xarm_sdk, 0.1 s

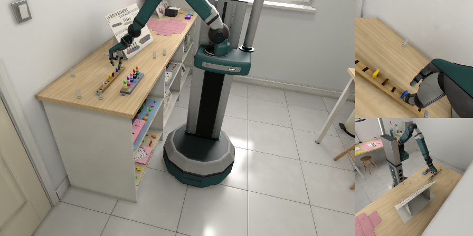R 152 -570 867, 10 1 -99, -1 -100 -1, 13, tips 15 27 124, 15 66 126, 6 44 74. Base. Camera 1375 57 1526, -77 -14 -62, -23 97 6
arm.set_servo_cartesian([152.4, -570.1, 867.1, -179.3, -6.0, -0.9])
arm.set_gripper_position(112)
arm.move_thumb(15.1, 27.4, 124.5)
arm.move_index(15.4, 66.2, 125.8)
arm.move_middle(6.1, 44.0, 73.9)
base.move(0.0, 0.0, 0.0)

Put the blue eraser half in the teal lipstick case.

arm.set_servo_cartesian([151.7, -569.3, 863.6, -179.6, -6.2, -0.7])
arm.set_gripper_position(116)
arm.move_thumb(15.3, 27.0, 124.5)
arm.move_index(14.7, 66.7, 125.8)
arm.move_middle(6.1, 44.1, 73.3)
base.move(-0.2, 0.0, 0.0)
